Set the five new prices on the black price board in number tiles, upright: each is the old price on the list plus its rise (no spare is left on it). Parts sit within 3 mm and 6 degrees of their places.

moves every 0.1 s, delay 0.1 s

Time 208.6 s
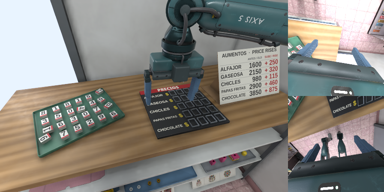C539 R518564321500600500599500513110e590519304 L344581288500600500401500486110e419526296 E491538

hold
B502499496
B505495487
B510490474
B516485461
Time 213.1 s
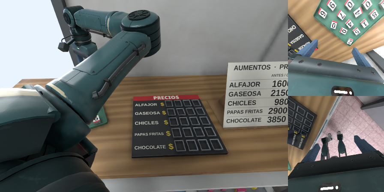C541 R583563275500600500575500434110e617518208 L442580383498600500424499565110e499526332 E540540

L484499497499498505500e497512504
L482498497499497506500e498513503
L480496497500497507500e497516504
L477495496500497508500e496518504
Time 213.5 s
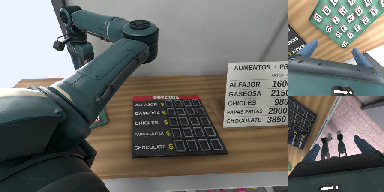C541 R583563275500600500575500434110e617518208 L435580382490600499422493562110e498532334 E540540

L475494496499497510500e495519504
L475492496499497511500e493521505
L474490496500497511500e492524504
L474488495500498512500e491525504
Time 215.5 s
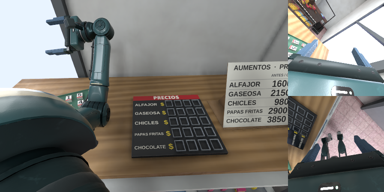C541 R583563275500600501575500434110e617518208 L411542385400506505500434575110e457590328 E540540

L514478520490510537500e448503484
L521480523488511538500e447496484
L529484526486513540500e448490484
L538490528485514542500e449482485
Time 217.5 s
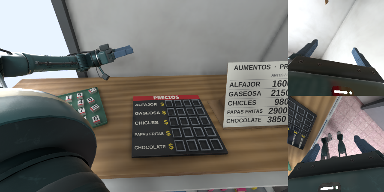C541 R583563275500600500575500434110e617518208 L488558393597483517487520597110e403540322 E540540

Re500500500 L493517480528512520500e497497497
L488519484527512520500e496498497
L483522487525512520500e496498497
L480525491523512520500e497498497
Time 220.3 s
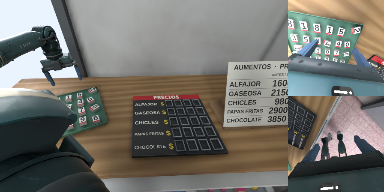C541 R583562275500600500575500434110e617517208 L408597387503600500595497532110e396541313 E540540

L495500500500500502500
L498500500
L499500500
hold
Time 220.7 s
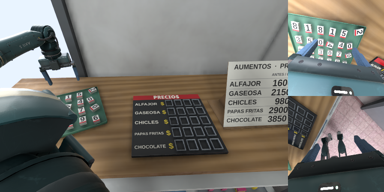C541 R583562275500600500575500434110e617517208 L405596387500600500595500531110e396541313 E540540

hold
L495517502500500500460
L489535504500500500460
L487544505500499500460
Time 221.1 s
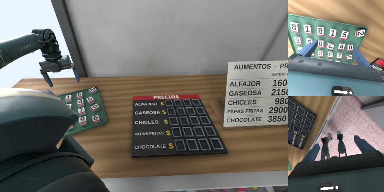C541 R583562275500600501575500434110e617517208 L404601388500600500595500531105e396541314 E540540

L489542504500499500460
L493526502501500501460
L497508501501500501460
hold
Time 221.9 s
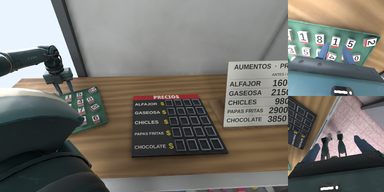C541 R583562275500600500575500434110e617517208 L400615389499600500595500532042e399542317 E540540

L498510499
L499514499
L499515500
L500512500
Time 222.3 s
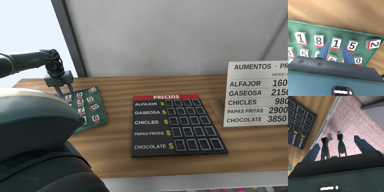C541 R583562275500600500575500434110e617517208 L399620389500600500595500532042e399542318 E540540

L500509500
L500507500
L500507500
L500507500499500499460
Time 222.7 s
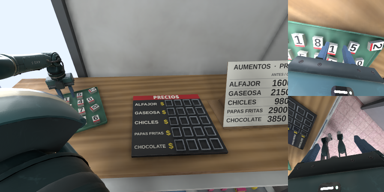C541 R583562275500600501575501434110e617517208 L399622390499600501595501533042e400543319 E540540

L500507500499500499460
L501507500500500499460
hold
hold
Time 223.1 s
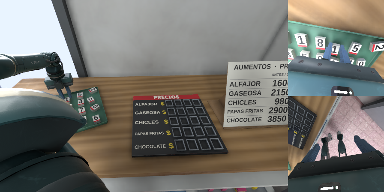C541 R583562275500600501575501434110e617517209 L398622389499600500594501533018e400543320 E540540

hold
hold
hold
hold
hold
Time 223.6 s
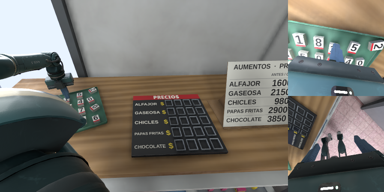C541 R583562275500600501575501434110e617517208 L399622389500600500594500533000e400543320 E540540

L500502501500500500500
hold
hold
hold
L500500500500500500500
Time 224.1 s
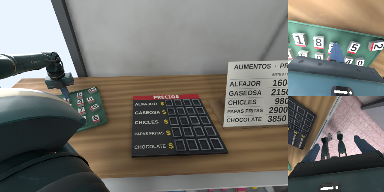C541 R583562275500600501575500434110e617517208 L399622389500600500594500533000e400542319 E540540

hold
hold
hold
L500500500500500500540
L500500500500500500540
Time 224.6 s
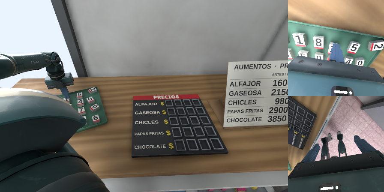C541 R583562275500600500575500434110e617517208 L399622389500600500594500533000e400542319 E540540

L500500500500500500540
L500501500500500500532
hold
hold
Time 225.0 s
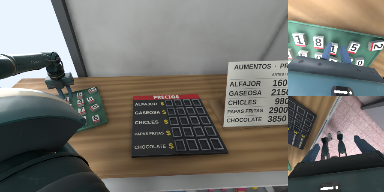C541 R583562275500600501575500434110e617517208 L399622389500600500594500533033e400542319 E540540

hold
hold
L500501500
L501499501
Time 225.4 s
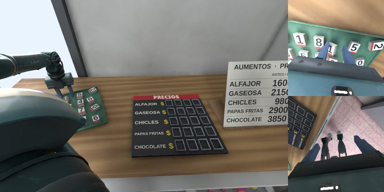C541 R583562275500600501575500434110e617517208 L399622389499600500594501533042e400542319 E540540

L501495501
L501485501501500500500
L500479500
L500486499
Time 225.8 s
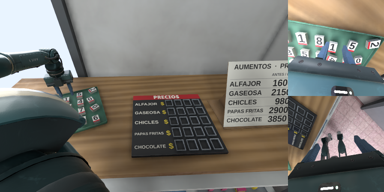C541 R583562275500600500575500434110e617517208 L399617389499600500595500533042e399542318 E540540

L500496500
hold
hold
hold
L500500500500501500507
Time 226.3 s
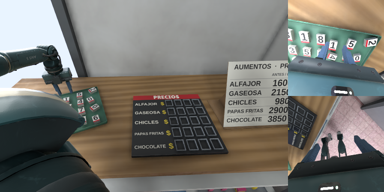C541 R583562275500600500575500434110e617517208 L399615389499600500594500533042e398541317 E540540

L500500500500505500500
L500499499500511500500
L500498498500521500500
L499498497500530500500
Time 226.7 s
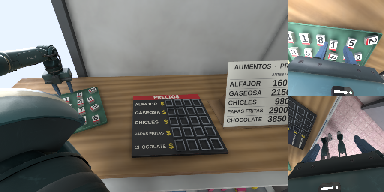C541 R583562275500600500575500434110e617517208 L399615389500600500597500525049e398541316 E540540

L499499496500536500500
L499500496500538500500
L499500496500539500500
L500500496500539500500
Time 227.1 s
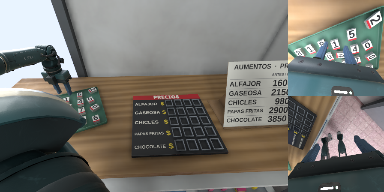C541 R583562275500600500575500434110e617517208 L399614387500600500597500474049e397541315 E540540

L500500497500539500500
L499500497500539501500e497502497
L499501496500536501500
L499501497500531500500
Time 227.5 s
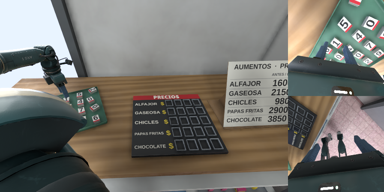C541 R583562275500600500575500434110e617517208 L398614386500600500565500424049e396540314 E540540

L500501498500522500500
L500502499500513500500
L500502500500506500500
L500501500
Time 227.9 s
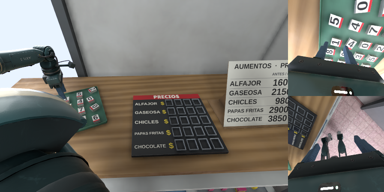C541 R583561275500600500575500434110e617517208 L398614385500600500535500406049e395540313 E540540

hold
hold
L500505500e502495503
L500510500
L500513500
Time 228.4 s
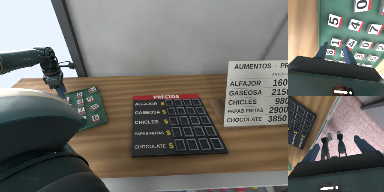C541 R583562275500600500575500434110e617517208 L398616385500600500534500406049e396540313 E540540

L500514500
L499513499
L500510500
L500506500
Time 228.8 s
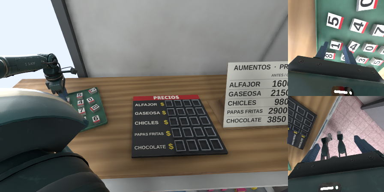C541 R583563275500600500575500434110e617518208 L398623385500600500534500406049e397541315 E540540

L500504500
L500502500
hold
hold
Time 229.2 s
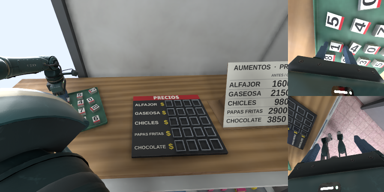C541 R583563275500600500575500434110e617518208 L398625385500600500534500406049e398541316 E540540

L500500500500501500460
L500500500500501500460
L500500500500500500460
L500500500500500500490
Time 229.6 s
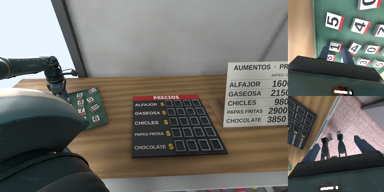C541 R583563275500600500575500434110e617518208 L398625385500600500533500406037e398541316 E540540

L500500500500500500490
L500500500500500500490
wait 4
L500495500
L500490500
L500485500
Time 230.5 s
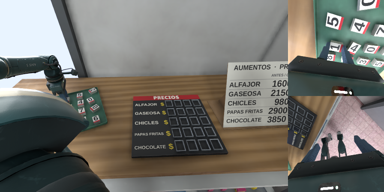C541 R583563275500600500575500434110e617518208 L398623385500600500533500406037e397541315 E540540

L501483500
L508486499
L518489499500501500500
L536491499500503500500
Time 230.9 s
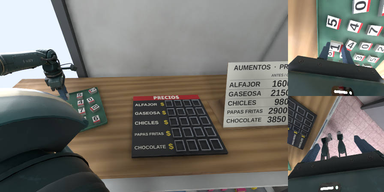C541 R583563275500600500575500434110e617518208 L401617384500600500533500406037e396540313 E540540

L552491498499504500500
L562492497499504500500
L565493496500504500500
L567494497500505499500
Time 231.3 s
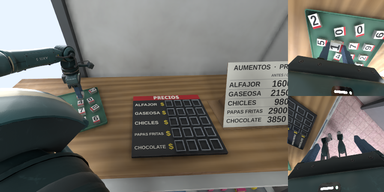C541 R583563275500600500575500434110e617518208 L424613383499600500527500404037e397540315 E540540

L567496497500505499500
L567498497500505499500
L566499497500505500500
L566499496500504500500e530507527
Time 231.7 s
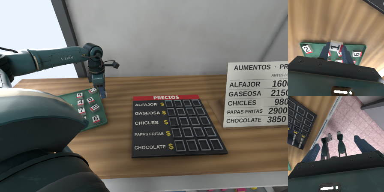C541 R583563275500600500575500434110e617518208 L453612382500600500520500402037e405543324 E540540

L567499496500504499500e535505527
L567499497500505499500e540504527
L566500497500505500500
L566499497500505500500
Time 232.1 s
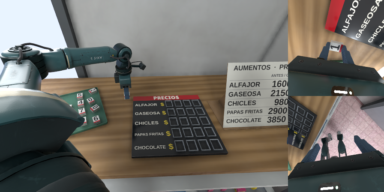C541 R583563275500600500575500434110e617518208 L482612380500600500513500401037e420546335 E540540

L566500496500505500500
L566502496500505499500
L566504497500504499500
L560506497500504500500
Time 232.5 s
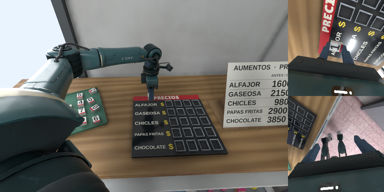C541 R583563275500600500575500434110e617518208 L511612378500600499506499400037e443549343 E540540

L553507497501504500500
L537508498501503499500
L522508499
L510505500
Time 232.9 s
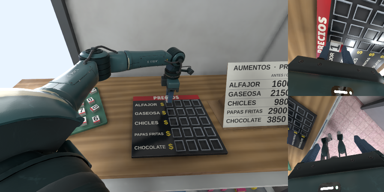C541 R583563275500600500575500434110e617518208 L531616377500600500501500400037e464551345 E540540

hold
hold
hold
L496500502
L494501504500499500500
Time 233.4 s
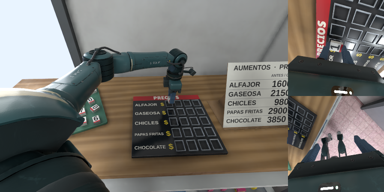C541 R583563275500600500575500434110e617518208 L533616377500600500501500400037e466552344 E540540

L495504503
L498507501
L500509500
L501510500
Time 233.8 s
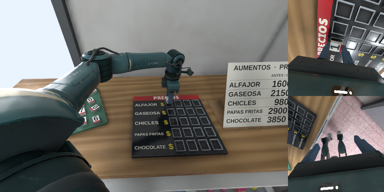C541 R583563275500600500575500434110e617518208 L531618378500600500502500400037e465553344 E540540

L500510500
L500509500
L500508500
L499508500
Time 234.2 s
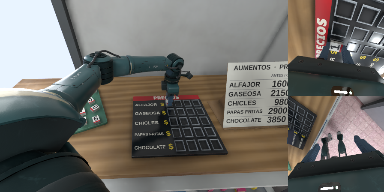C541 R583563275500600500575500434110e617518208 L532622378501600500502500400037e466554344 E540540

hold
hold
hold
L499503500500499501510
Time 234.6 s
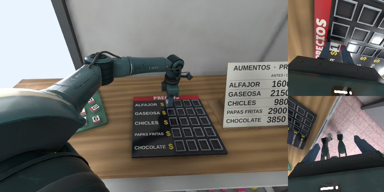C541 R583563275500600501575500434110e617518208 L532623378501600500502500400037e466555344 E540540

L499502500500500501509
hold
L500498500
L500494500
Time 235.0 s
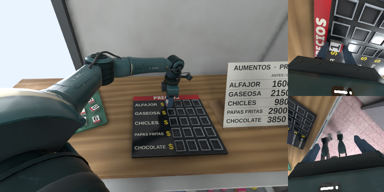C541 R583563275500600500575500434110e617518208 L531623378500600500502500400046e466555344 E540540

L500489500
L500485500
L499483500
L492486501500499500500
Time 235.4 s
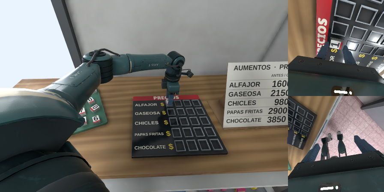C541 R583563275500600500575500434110e617518208 L531618378500600500502500400046e466553344 E540540

L482490501500498500506
L465492501500497500500
L450492502500496500500
L440493502499495500500
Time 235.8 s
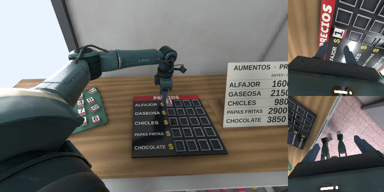C541 R583563275500600500575500434110e617518208 L520614378500600501506501400052e456551345 E540540

L437494502499495500500e445490489
L435496502500495500500
L436497502500495500500
L435499502499495500500
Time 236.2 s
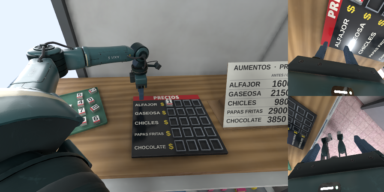C541 R583563275500600500575500434110e617518208 L492611379500600501513501401052e432547341 E540540

L436500503499495500500
L436500503500494501500
L436500502500495501500
L435500502500495500500
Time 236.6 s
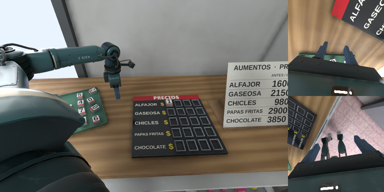C541 R583563275500600500575500434110e617518208 L464611381500600500521500402052e413545331 E540540

L435500502500494500500
L435500502500495501500
L436500502500495501500
L436501502500495500500
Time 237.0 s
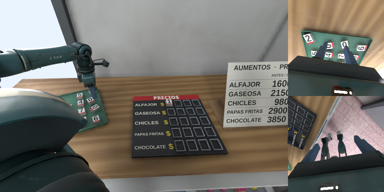C541 R583563275500600500575500434110e617518208 L435611382500600500529500404052e400541319 E540540

L436503502499495500500
L435505503500495501500e491499489
L436506503500495501500e494502492
L441507502500495500500
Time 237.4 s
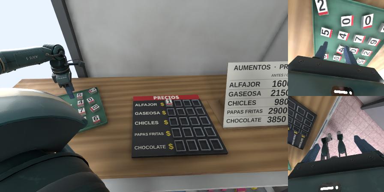C541 R583563275500600501575500434110e617518208 L407612383500600500536500407052e395539312 E540540

L449507501500495500500
L464508501
L478508501500498501500
L490504501
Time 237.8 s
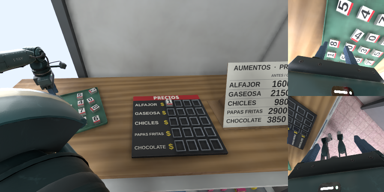C541 R583563275500600500575500434110e617518208 L388616384501600500542499409052e395540312 E540540

hold
hold
hold
L501505499
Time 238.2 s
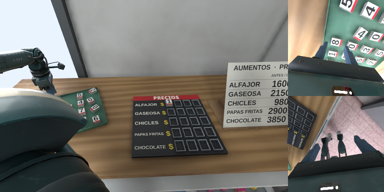C541 R583563275500600500575500434110e617518208 L386616384500600500542500409052e396540313 E540540

L502511498
L502514499
L501515500
L500513500
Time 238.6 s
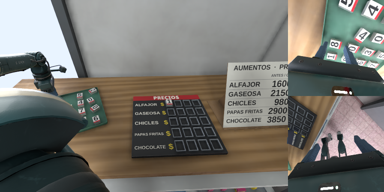C541 R583563275500600500575500434110e617518208 L387621384500600500542500409052e396541314 E540540

L499510500
L500506500
L500504500
hold
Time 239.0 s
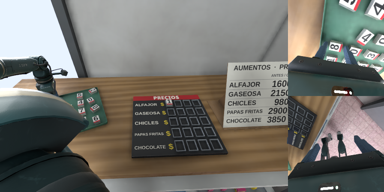C541 R583563275500600500575500434110e617518208 L386625384500600500542500409052e397541315 E540540

hold
L500500500500501500460
L500500500500501500460
L500500500500500500460
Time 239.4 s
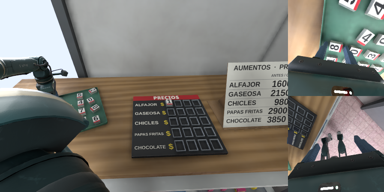C541 R583563275500600500575500434110e617518208 L386625384500600500542500409046e398541316 E540540

L500500500500500500460
L500500500500500500490
L500500500500500500490
L500500500500500500490
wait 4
L500495500
L500490500
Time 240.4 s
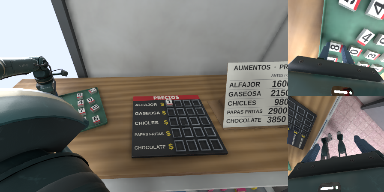C541 R583563275500600500575500434110e617518208 L386625384500600500542500409037e398541316 E540540

L500485500
L502484500
L508486500
L518490500500501500500
